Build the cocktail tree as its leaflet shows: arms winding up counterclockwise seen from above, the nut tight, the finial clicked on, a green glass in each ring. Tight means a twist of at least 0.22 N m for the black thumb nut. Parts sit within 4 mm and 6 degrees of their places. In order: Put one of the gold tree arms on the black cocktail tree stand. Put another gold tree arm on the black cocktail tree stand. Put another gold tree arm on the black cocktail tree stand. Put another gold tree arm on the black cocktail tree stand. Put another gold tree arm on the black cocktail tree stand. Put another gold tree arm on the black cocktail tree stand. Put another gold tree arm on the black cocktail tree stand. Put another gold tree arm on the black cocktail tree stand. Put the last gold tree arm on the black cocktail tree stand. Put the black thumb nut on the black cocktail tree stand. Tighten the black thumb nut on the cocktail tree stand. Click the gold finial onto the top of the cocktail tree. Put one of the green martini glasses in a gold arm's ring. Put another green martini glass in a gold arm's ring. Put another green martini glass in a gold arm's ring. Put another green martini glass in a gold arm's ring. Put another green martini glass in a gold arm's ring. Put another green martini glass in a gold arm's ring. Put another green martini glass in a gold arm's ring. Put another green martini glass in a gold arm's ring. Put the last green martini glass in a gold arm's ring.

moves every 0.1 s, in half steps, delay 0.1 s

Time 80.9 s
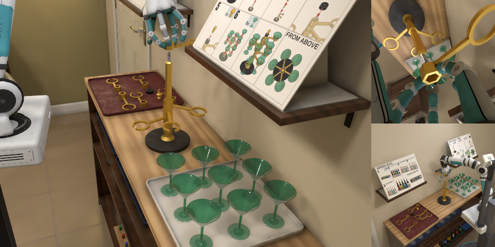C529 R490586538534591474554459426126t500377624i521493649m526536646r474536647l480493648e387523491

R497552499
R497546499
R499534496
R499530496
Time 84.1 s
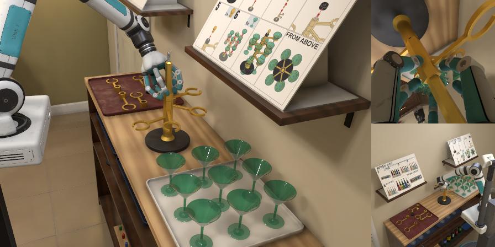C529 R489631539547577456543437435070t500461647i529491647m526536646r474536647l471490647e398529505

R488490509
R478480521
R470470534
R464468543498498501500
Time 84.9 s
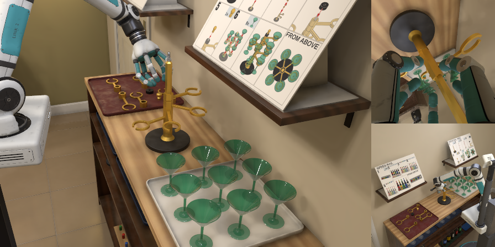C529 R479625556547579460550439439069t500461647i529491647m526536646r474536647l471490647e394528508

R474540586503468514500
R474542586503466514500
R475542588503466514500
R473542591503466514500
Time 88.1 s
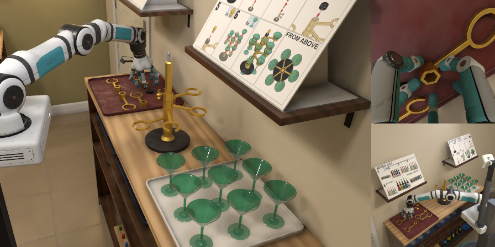C529 R457674663515597518591479536069t500461647i529491647m526536646r474536647l471490647e407593559

hold
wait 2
Ri492502501l508503500
Rl508503501
Ri491503500l508503500
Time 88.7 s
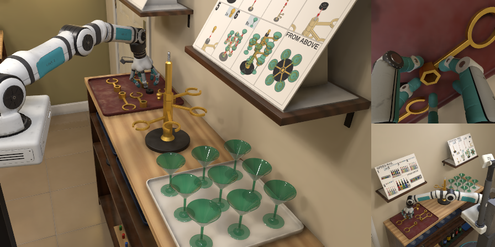C529 R457675663515597518591479536069t500461647i526491648m526536646r474536647l474491647e407593559

Ri493502499l507503499
Ri494502498l507502498
Ri491503497l511503497
Ri488504495l512502496
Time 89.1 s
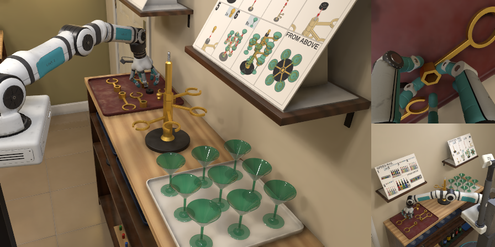C529 R457675663515597518591479536069t500461646i521494648m526536646r474536647l478494648e407593559

Ri485504493l513502496
Ri483503491l516501494
Ri482501491l518500492
Ri482499491l518499492
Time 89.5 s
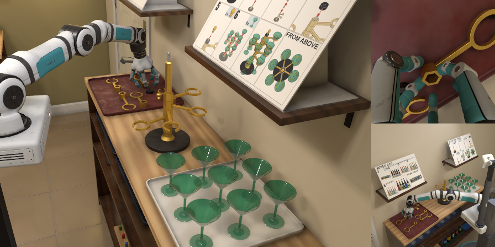C529 R457674663515597518591479536069t500461646i521496648m526536646r474536647l479495649e407593559

hold
R496496495
R494486494
R492474495
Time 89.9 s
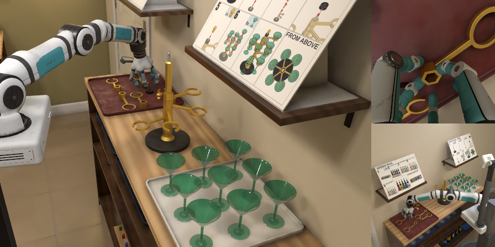C529 R457674663515597518591479536069t500461646i521494648m526536646r474536647l480493649e407593559

R492466495
R491462493
R491466493
R492470495
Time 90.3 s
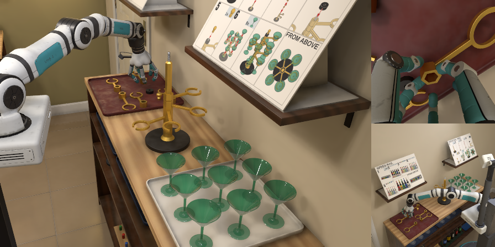C529 R455667662515597518591479536069t500461646i521493648m526536646r474536647l480493649e406587558

R494482494
hold
hold
hold
R495490481
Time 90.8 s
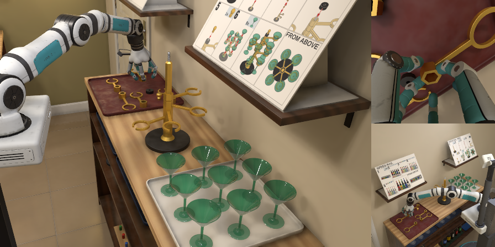C529 R454665662515597518591479536069t500461646i521493648m526536646r474536647l480493649e405584557

R491484458500504500500
R489474436499506498500
R486472420499508498500
R486464409499510498500
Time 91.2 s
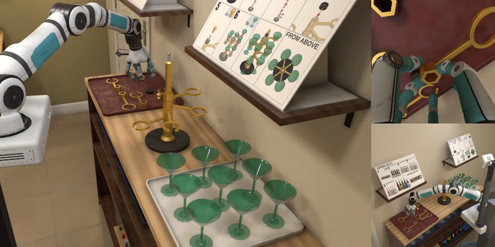C529 R453662654516597518592479534069t500461646i521493648m526536646r474536647l480493649e404571553

R487460400497510499500
R493456398497510499500
R496454401497508499500
R501450404497506499500
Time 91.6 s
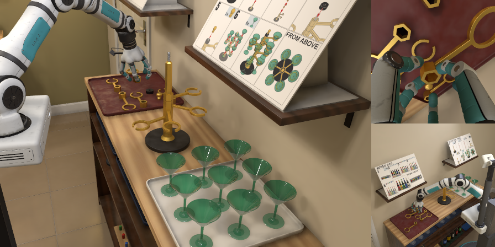C529 R451654633519597516594477527069t500461646i521493648m526536646r474536647l480493649e400550539

R508446406497506499500
R516442409496506501500
R524438413
R529434417499502503500
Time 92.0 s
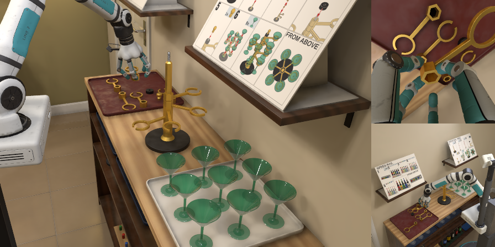C529 R452643613520597514595477523069t500461646i521493648m526536646r474536647l480493649e396536523

R531430421499502503500
R531430423
R534428424498502501500
R535428426
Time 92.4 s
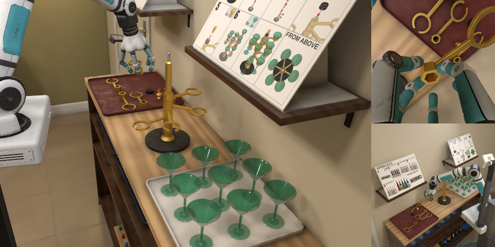C529 R459629595519597514595478522069t500461646i521493648m526536646r474536647l480493649e393528509

R533426426
R533426428
R536424429498502501500
R538426429
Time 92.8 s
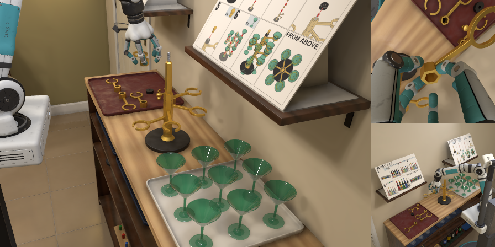C529 R467613579519597513595479521069t500461646i521493648m526536646r474536647l480493649e389524498

R540428428499502498500
R541430425500504500500
R543434425500504500500
R549440423502504499500
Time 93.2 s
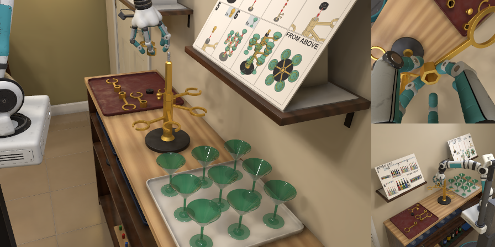C529 R475598563519597513596479520069t500461646i521493648m526536646r474536647l480493649e386522491

R552448421503506501500
R551456424503506501500
R547462430503506501500
R536478447
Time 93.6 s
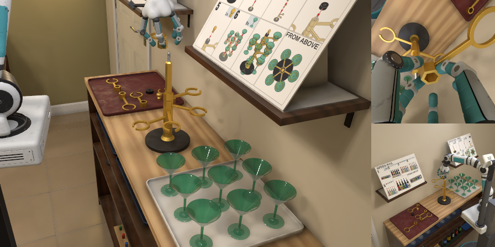C529 R486586547519597514597479516069t500461646i521493648m526536646r474536647l480493649e386522487

R521496465500502500500
R508502482500502500500
R502500493
hold
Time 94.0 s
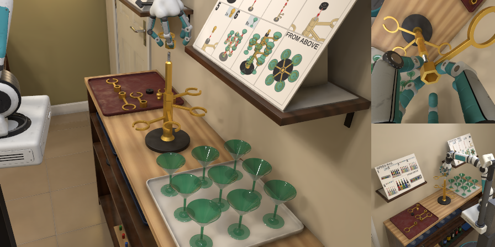C529 R492584539518597515597480513069t500461646i521493648m526536646r474536647l480493649e388522487

hold
R490512497497502497500
R486528497494502494500
R489540498
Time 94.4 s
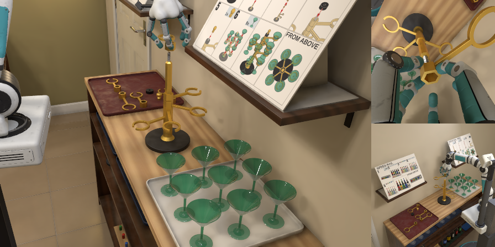C529 R491587539520597512597479513069t500461646i521493648m526536646r474536647l480493649e388522487

R495548498
R499546496500502500500
R499536496
R497530499
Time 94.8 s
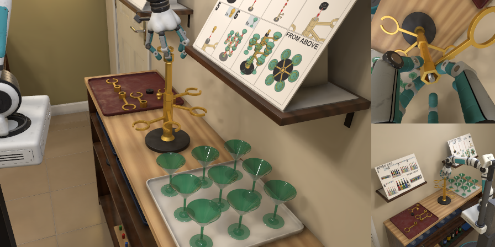C529 R491597539521597511597478512069t500461646i521493648m526536646r474536647l480493649e387522487

R497530499501500497500
R497532497503500486500
R494530496504502475500
R492528495504504471500
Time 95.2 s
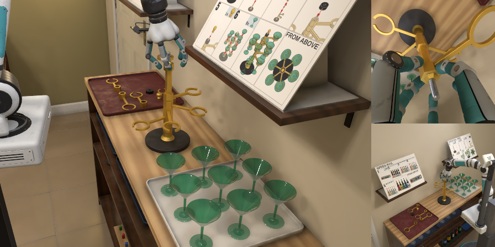C529 R491604539528595512595471512069t500461646i520493648m526536646r474536647l479492649e386522486

R492526496505502468500
R492526496505502468500
R492524496504502471500
R492522496504502475500
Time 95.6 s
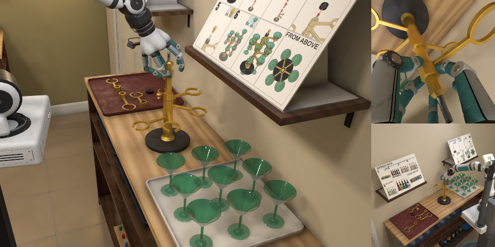C529 R490610539549586514586449509069t500461646i520493648m526536646r474536647l479493649e377521482

R494522496505502479500
R497524497505502483500
R497530497503500490500
R497536499501500496500
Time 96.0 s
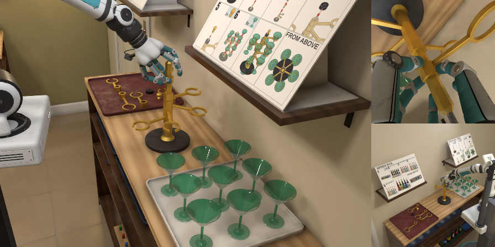C529 R490616539561578515578437506069t500461646i520493648m526536646r474536647l479493649e374521481

R499540498
R499532498
R497522497
hold
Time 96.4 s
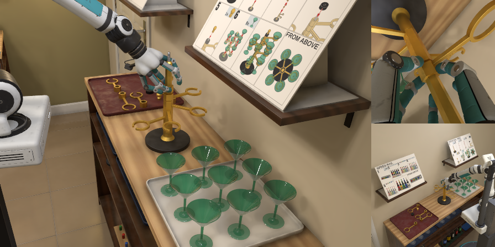C529 R490624539562577515577437506069t500461646i520492648m526536646r474536647l479493649e377521483

hold
R499498498
hold
Ri507498500l493498500
Ri508498499l492497499
hold
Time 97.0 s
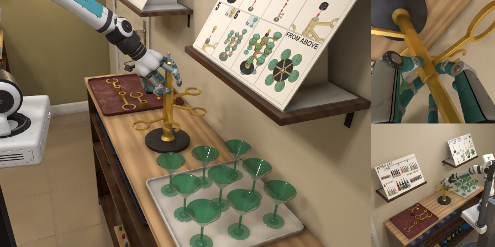C529 R489624539562577515577437506069t500461646i521492648m526536646r474536647l478493649e378521483

R499500496i507498500l493498500
Ri503499500l497499500
Ri501500500l499500499
hold
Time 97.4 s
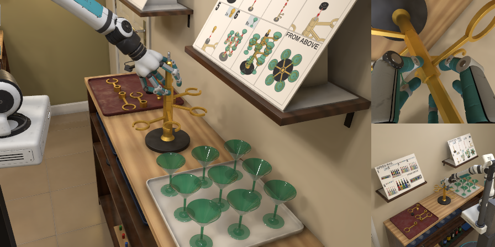C529 R489624539562577515577437506069t500461646i529490647m526536646r474536647l471490648e378521483

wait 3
R485490495
R469480492
R454470489
R444470493
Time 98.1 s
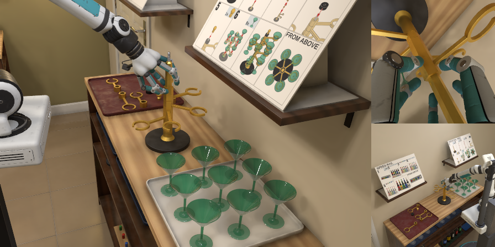C529 R486623538562577515577437506069t500461646i529490647m526536646r474536647l471490647e375521481

R441484507499498503500
R439506526498496507500
R445530548498494511500
R452548562498494511500
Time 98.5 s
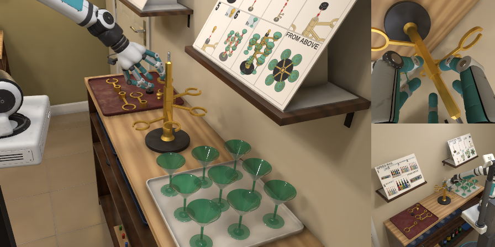C529 R473620541561578515578438508069t500461646i529490647m526536646r474536647l471490647e366521475

R458558571497492514500
R460560576497492516500
R465560579497492516500
R470560581497492516500
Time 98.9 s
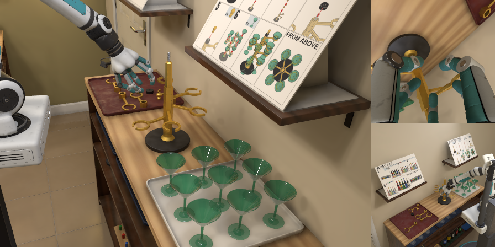C529 R464632556552584516583446513069t500461646i529490647m526536646r474536647l471490647e375521483

R482556585500492517500
R494554587500492517500
R513550589498492518500
R530544589497492516500
